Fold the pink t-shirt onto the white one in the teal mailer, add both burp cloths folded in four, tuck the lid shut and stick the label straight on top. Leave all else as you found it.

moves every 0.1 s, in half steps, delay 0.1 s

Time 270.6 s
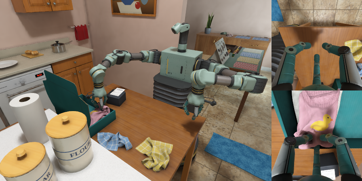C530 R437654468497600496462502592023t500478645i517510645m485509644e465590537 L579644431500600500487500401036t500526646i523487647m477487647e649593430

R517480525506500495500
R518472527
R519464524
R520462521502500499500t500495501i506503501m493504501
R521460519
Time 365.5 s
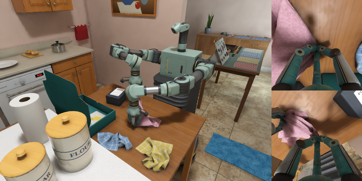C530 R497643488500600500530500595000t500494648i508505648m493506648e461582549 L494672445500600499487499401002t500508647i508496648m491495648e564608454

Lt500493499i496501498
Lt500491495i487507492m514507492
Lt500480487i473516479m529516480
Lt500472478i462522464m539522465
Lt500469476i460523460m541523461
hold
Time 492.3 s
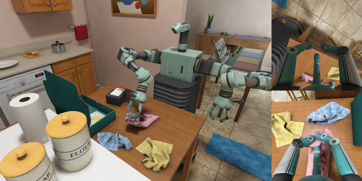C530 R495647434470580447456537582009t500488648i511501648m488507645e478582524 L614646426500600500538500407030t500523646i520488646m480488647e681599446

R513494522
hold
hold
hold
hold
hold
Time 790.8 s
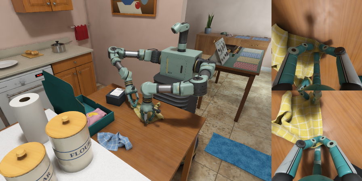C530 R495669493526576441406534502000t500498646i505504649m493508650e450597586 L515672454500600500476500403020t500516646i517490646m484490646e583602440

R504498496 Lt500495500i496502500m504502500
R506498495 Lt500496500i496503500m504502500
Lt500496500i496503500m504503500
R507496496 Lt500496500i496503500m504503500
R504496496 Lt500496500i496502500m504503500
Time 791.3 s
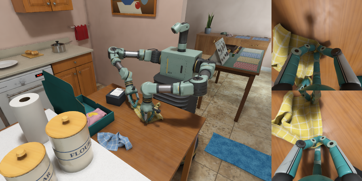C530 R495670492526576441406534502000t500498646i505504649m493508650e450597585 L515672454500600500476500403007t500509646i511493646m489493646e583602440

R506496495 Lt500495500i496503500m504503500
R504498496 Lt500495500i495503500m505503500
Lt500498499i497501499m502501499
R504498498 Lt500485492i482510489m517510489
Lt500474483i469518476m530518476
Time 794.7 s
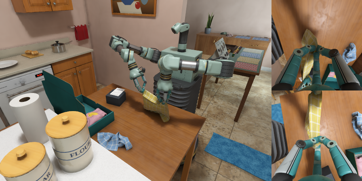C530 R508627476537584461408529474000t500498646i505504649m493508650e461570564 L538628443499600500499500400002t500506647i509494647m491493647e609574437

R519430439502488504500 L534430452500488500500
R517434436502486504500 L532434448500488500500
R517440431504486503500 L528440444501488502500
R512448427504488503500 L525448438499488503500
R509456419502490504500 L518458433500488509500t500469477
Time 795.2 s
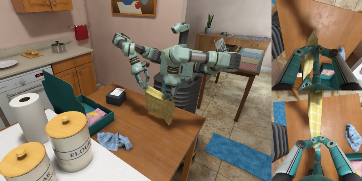C530 R512613463539586466410527466000t500498645i505504649m493508650e469563551 L545614433500600500508500400002t500506647i508494647m492493647e615566439

R502466419501492502500 L513466428499490512500
R500474428498494501500 L506474436500492513500
R499482445498496501500 L504482449501496511500
R497490468 L501488470
L500494487
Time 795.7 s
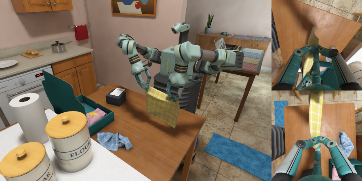C530 R513607447540587469412527461000t500498645i505504649m493508650e479563535 L547608419493600501514502401002t500506647i508494647m492493647e617565439

R499496498 L499496498
hold
hold
hold
hold
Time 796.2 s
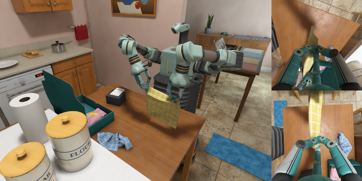C530 R512606445539587469412526461000t500498645i505504649m493508650e480563533 L547607417491600501514502401002t500506647i508494647m492493647e617565439

hold
R498498505 L498498505
R496498506
hold
hold
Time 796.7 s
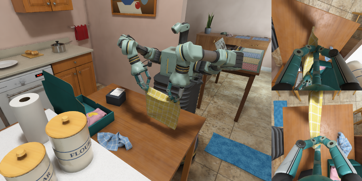C530 R512606445539587469412526461000t500498645i505504649m493508650e480563534 L547608417491600501514502401002t500506647i508493647m492493647e617565439

hold
hold
hold
hold
hold
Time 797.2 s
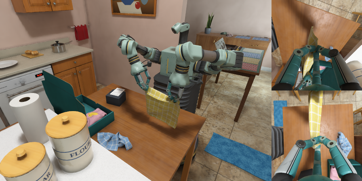C530 R512606445539587469412526461000t500498645i505504649m493508650e480563534 L547608418491600501514502401002t500506647i508493647m492493647e617565439

hold
hold
hold
hold
hold
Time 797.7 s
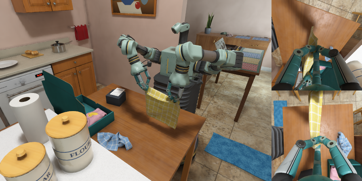C530 R512606445539587469412526461000t500498645i505504649m493508650e480563534 L547608418491600501514502401002t500506647i508493647m492493647e617565439

hold
hold
hold
hold
hold
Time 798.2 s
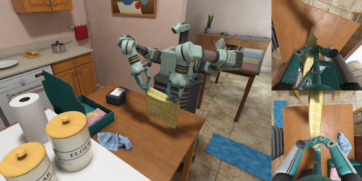C530 R512606445539587469412526461000t500498645i505504649m493508650e480563534 L547608418491600501514502401002t500506647i508493647m492493647e617565439

hold
hold
hold
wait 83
R498498505497496499500 L498496505
R496498509494490501500 L496498509
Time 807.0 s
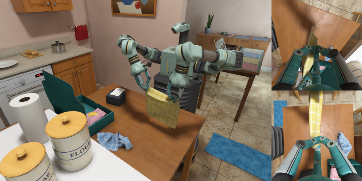C530 R512606445539587469412526461000t500498645i505504649m493508650e480563534 L547608418491600501514502401002t500506647i507493647m491493647e617565439

R493500513487484502500 L493498513
R490500516483480502500 L492500515499500498500
R487502518480478501500 L490502516
R487504520480476501500 L490504516
R487510520480476501500 L490504516499500498500
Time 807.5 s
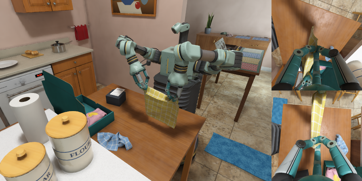C530 R510606447542584466416522450000t500499645i505505649m493508650e476565537 L545608419492600501514502401002t500506647i507493647m491493647e616565439

R487506518478476500500 L488504517
R485508519478476500500 L488506517
R488510517479476502500 L489506514501498497500
R489510519480476501500 L491508513
R489506519478474500500t500526480 L492506515499500498500
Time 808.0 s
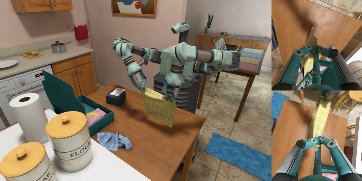C530 R508608450547579462426512434000t500500645i505506649m492509650e470570542 L543610422493600501514502401002t500506647i507493647m491493647e614566439

R488506517478476500500 L492508515499500498500
R488508517477476503500e478528518 L492508515
R490512516477478503500i461473458m540477460e479528520 L492510515499500498500
R490510516477478503500 L492510515499500498500
R490514516477478503500 L492512515
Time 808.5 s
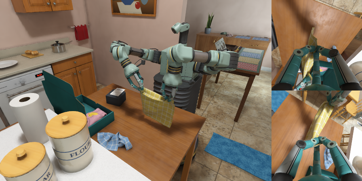C530 R505610453553573458438500421000t500500644i504507649m491505649e464576547 L541612425495600500515501401002t500506647i507493647m491493647e612566439

R490514516477480503500 L492514515501500497500
R492512515479482502500 L493514513
R495510512483486502500 L495510512499500498500
R497504508
hold
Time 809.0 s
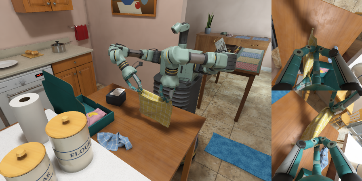C530 R503613455558568455450486415000t500500644i504507649m491505649e460583552 L539615427496600501515501401002t500506647i507493647m491493647e610568439

R502498504498498501500 L502498504500500500500
L503498501
hold
hold
hold
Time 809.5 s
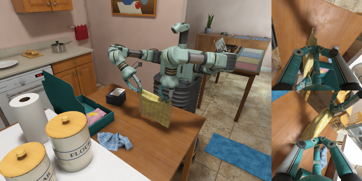C530 R503614456559567455451484414000t500500644i504507649m491505649e460584552 L539615428496600500515501401002t500506647i507493647m491493647e610568439

hold
hold
hold
hold
hold
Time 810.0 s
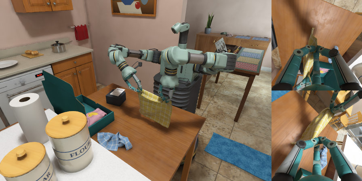C530 R503614456559567455451484414000t500500644i504507649m491505649e460584552 L539615428496600500515501401002t500506647i507493647m491493647e610568439

hold
hold
hold
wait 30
R506506504 L506506504499500498500
R513516504502502499500 L512518505
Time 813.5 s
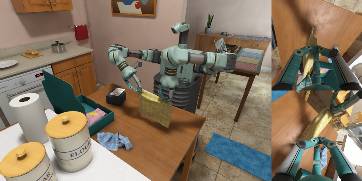C530 R503614456559567455451484414000t500500644i504507649m491505649e460584552 L539615427496600500515501401002t500506647i507493647m491493647e610568439

R521530507504504498500 L520532508500500496500
R531538509505506497500 L530540512499500494500
R540542513507506496500 L538542514
R548538516510508497500 L547538517
R552534519510510497500 L550534520
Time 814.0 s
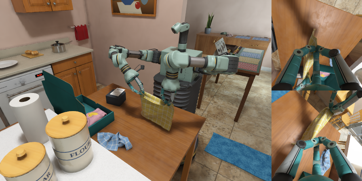C530 R508620457558567455449487415000t500501644i504507649m491504649e459586552 L543621429499600500515500401002t500506647i507493647m491493647e613571437

R555528521512510496500 L554530522
R555528524512510496500 L555528524
R553528525513510498500 L555528524
R551528526513512498500e509482491 L553530525
R551530526515514499500e509480491 L551532526
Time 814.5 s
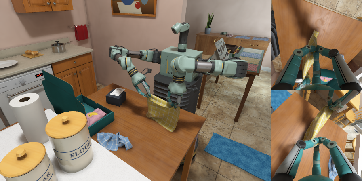C530 R518627461557570456443495418000t500501644i504507649m491504649e459586552 L553628433499600499515499401002t500506647i507493647m491493647e624575434

R550532529517514498500e512480487 L549532527
R548532529517516498500 L548532529
R547534530517516498500 L547534530
R545532531517516498500 L545534531
R544534534517516498500 L544534534
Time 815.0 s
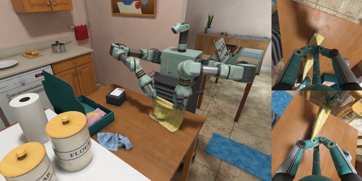C530 R528634466553574459434505425000t500501644i504507649m491504649e461581550 L563635438499600499515500401002t500506647i507493647m491493647e633580433

R540536536517516498500 L542536535
R539536538515516499500 L538536537
R539536538515516499500 L537536538
R538536539515516499500 L535538538
R535536538515516499500 L533538539
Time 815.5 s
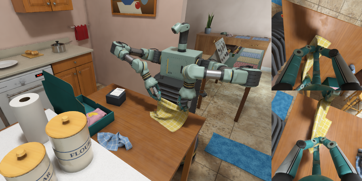C530 R536642473549578461426514434000t500501644i504507649m491504649e464577548 L571643444499600499515500401002t500506647i507493647m491493647e641585432

R529532535513512498500 L529532535
R521524528511510499500 L523524529
R512514519 L513514518
Rm540479461
hold
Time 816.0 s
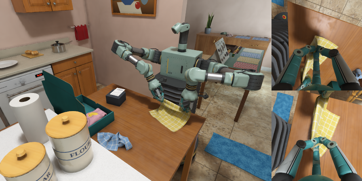C530 R542648478547581464421520442000t500501644i504507649m491503649e466575544 L577650451500600499515500401002t500506647i507493647m491493647e645590432

hold
hold
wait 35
R499500507500504500500 L493500504500502500500
R497504513502508499500 L486504503500506500500
R492510520505514497500e497494508 L473510500500510500500
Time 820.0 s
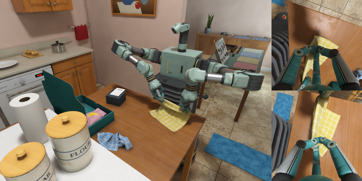C530 R542649479546581464420520443000t500501644i504507649m491503649e467574544 L577650451500600500514500401002t500506647i507493647m491493647e644590432

R487514524507518496500e496496511 L466514499500512500500
R485518523507522496500 L462518496499514498500
R483520520507522496500 L462520495500514500500
R479522513505522497500 L462522492500514500500
R473524504505520497500 L464524491498512501500
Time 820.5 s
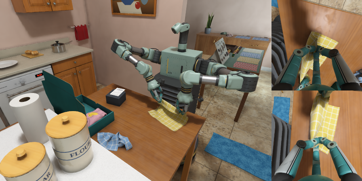C530 R539652483543581462414525455000t500501644i503508649m490503649e466574547 L570654450500600500505500400002t500506647i507493647m491493647e638591430

R470528499504518498500 L466524490498512501500
R470528493504516498500 L465526488498510501500
R470528490502516499500 L467526488500510500500
R471530488503518496500 L469528487500510500500
R473530487501516497500 L471530488500510500500
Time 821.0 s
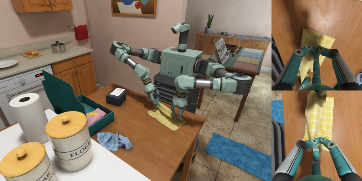C530 R533658481540582459410527467000t500502644i502509649m490502649e463578548 L562660447500600500498500400002t500506647i507493647m491493647e631594429

R473532487501516497500 L473530487498508501500
R476532487501514497500 L475532486498508501500
R478532487500514496500 L477532485
R483528488500512496500 L482528487500506500500
R487522491501510497500 L487522491
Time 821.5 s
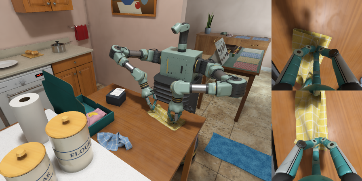C530 R527665478537581455407530477000t500502643i502509649m490502649e461585549 L557667444500600500492500400002t500506647i507493647m491493647e625598429

hold
R497504499500504500500 L497506499
hold
hold
hold
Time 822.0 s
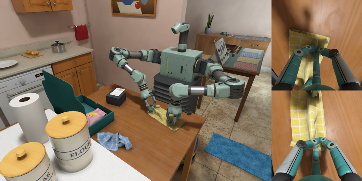C530 R526668477536581454407531481000t500502643i502509649m490502649e460589549 L556669443500600500490500400002t500506647i507493647m491493647e623599429

hold
hold
L501496502
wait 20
R504490504495496498500 L504490503
R506482508490490498500 L508480507
R510470511485484496500 L513468509500498500500
R512460514480478496500e490484530 L516458514
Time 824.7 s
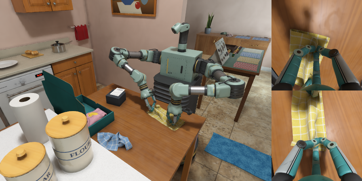C530 R526667477538580453407531479000t500502643i502509649m490502649e459589550 L556668443500600500491500400002t500506647i507493647m491493647e624599429

R514454515477476494500e491482531 L519454515500496500500
R516454514477474494500e491480531 L521452514500496500500
R517456512475474495500e495484525 L520454513500496500500
R517458512474474497500 L520456513500496500500
R519460511473474500500 L520458513500496500500
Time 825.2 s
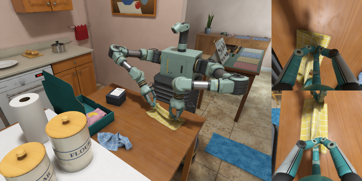C530 R529658479548571449414530459000t500502643i502509649m490501649e457586556 L559660445500600500493500400002t500506647i507493647m491493647e628594429

R519460511472476503500 L522460513
R521462510470476504500 L523462511
R521464510470478504500 L523462511500498500500
R520464508472476503500e500490509 L520462508500496500500
R517466507472476503500e502484508 L518464509
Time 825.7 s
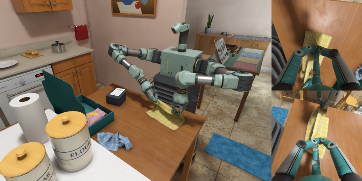C530 R533649481557560444423517439000t500502643i502509649m490501649e456584561 L564651448500600500495499400002t500506647i507493647m491493647e633589430

R512466505470478504500t500523482e502486508 L512466505e508476507
R508468503470480506500e496506513 L509466504500498500500
R506470504470482508500e487524520 L505466502
R506470504469482509500e486536521 L505466502500496500500
R504470504470484511500e485536523 L503468501
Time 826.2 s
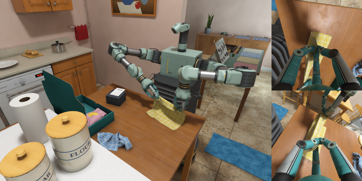C530 R534643481563552443432502427000t500502643i502509649m490501649e456583564 L566645448499600500497500400002t500506647i507493647m491493647e634585431

R506470504468484512500 L503468501
R504472503468484512500 L503470501500498500500
R505474502468484512500 L503470501
R503474501470484511500 L503472501499498498500
R503474501470484511500 L503472501499498498500
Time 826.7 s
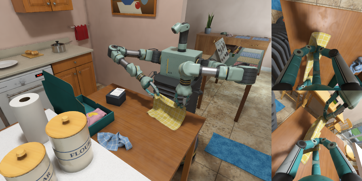C530 R535638481566544440442480421000t500502643i501510649m490501648e453590568 L566639448499600500499500400002t500506647i507493647m491493647e635582432

R502478499473486509500 L503476501
R502482499479490506500 L502482499500498500500
R503488501487494504500 L500488500
hold
hold
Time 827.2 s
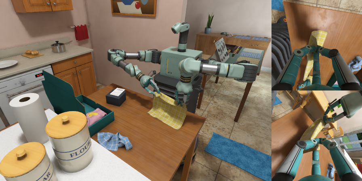C530 R535633480569538439450463421000t500502643i501510649m490500648e452598571 L566635448500600500500500400002t500506647i507493647m491493647e635579433

hold
hold
hold
hold
R504498500
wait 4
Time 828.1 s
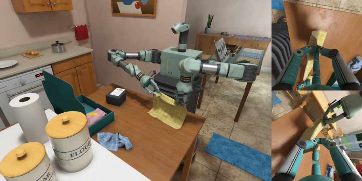C530 R535633480569537439451463421000t500502643i501510649m490500648e452598571 L566635448500600500500500400002t500506647i507493647m491493647e635579433

hold
R507498510 L506498508
R511500517 L511500517
R515502526499500503500 L518502527
R521504532500498504500 L522504536
R523506538e501486506 L524508539
R523510538502498504500 L523510542500498500500
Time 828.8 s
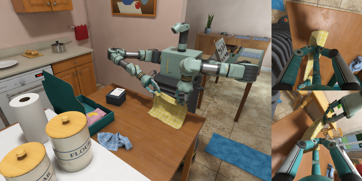C530 R536634483569538439451462421000t500502643i501510649m490500648e452594572 L569636451500600500501500400002t500506647i507493647m491493647e636580433

R522514538502500504500 L522514540
R521518537502500504500 L522516540
R520522535502498504500 L522522538
R517526530503498505500 L520526535
R514532524503498505500 L516534528
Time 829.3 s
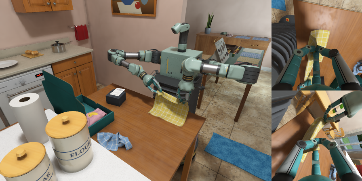C530 R540637490569540440453462421000t500502643i501510649m490500648e451600575 L573639459500600499501499400002t500506647i507493647m491493647e638582433

R512538519504498507500 L510538520
R505542511505500506500 L504542509
R501544502508500507500 L499544503
R496544496510502506500 L494544496
R491542491512502505500 L491542491
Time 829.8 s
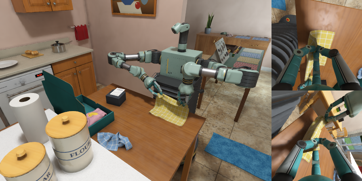C530 R542645494567545442455463419000t500502643i501510649m490500648e451606574 L575647463500600500502500400002t500506647i507493647m491493647e637587431

R487538487515506499500 L487538487
R485532483521512494500 L485534483
R480528479524516490500 L480530479
R479526477525518487500e503494483 L477526476
R477524476526518485500 L474524475
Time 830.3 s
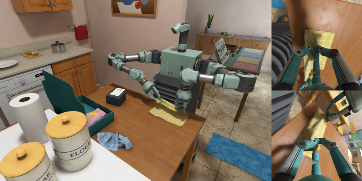C530 R538654490565551444450473418000t500502643i501510649m490500648e451607571 L572655460500600500501500400002t500506647i507493647m491493647e635592430

R476522474526518485500 L474524475
R477520476526518485500 L477522476
R480518479524518486500 L479522477
R482518482524520486500 L481522480
R482518482523520484500 L482520482
